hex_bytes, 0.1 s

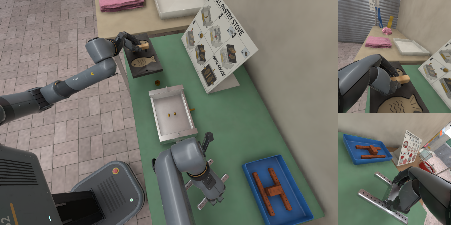R 140 605 5, 0 100 0, 68 0 -74, 50, tips 16 15 124, 27 81 125, 6 82 125, -15 74 121. L -134 549 577, 68 70 23, 32 0 -95, 11, tips 17 -34 123, 25 -61 125, 6 -61 124, -13 -54 120. Base. Camera 723, 1 91 41, 100 -1 0

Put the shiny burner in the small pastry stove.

8667257B3806804718A27800800800800800800800800800800800800800800800800800800FFF800800800800800800800800800800800800800800800
